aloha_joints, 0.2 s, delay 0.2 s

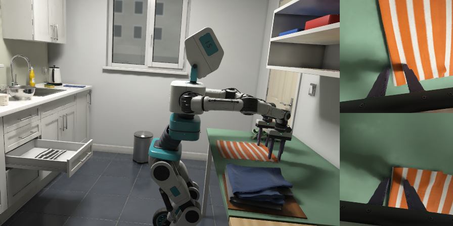R joints 95 17 -111 58 -73 80 -52, 578 -148 814, -6 0 -100, -100 -1 6, 44. L joints 90 11 -100 54 99 -84 -47, 575 94 814, -6 0 -100, -100 -1 6, 42. Torso joints 289. Base. Camera 10 -1692 1353, -4 98 -20, 100 6 7
[1.578, 0.192, -1.753, 0.944, 1.724, -1.472, -0.824, 0.33, 1.667, 0.297, -1.931, 1.014, -1.279, 1.388, -0.913, 0.34, 0.289, 0.000, 0.000, 0.000]

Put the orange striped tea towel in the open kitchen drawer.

[1.577, 0.192, -1.751, 0.944, 1.726, -1.479, -0.824, 0.26, 1.665, 0.297, -1.929, 1.011, -1.274, 1.394, -0.917, 0.25, 0.289, 0.000, 0.000, 0.000]
